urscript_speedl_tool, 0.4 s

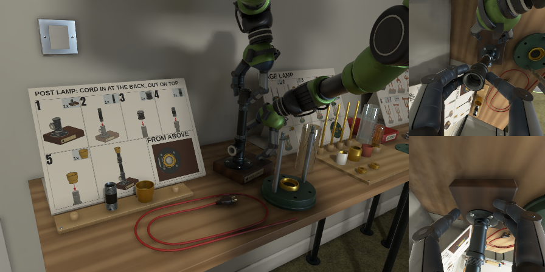R 170 388 898, -41 90 -10, 67 23 -71, 60, tips 0 -39 145, 12 38 147, -12 38 147. L 125 204 849, -18 96 22, 60 28 -75, 31, tips 0 24 145, 12 -23 146, -12 -24 146. Base. Camera 451, 2 36 93, 100 -5 0

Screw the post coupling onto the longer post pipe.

speedl(in_tool([0.000, 0.000, 0.000, 0.00, 0.00, 0.00]), a=5) # right
rq_move(118) # right
set_thumb([0.000, 0.000, 0.000]) # right
set_index([0.000, 0.000, 0.000]) # right
set_middle([0.000, 0.000, 0.000]) # right
speedl(in_tool([-0.005, 0.000, 0.001, 0.00, 0.61, 2.05]), a=5) # left
rq_move(223) # left
set_thumb([0.000, 0.003, 0.003]) # left
set_index([0.000, -0.002, 0.002]) # left
set_middle([0.000, 0.000, 0.000]) # left
set_base([0.000, 0.000, 0.000])
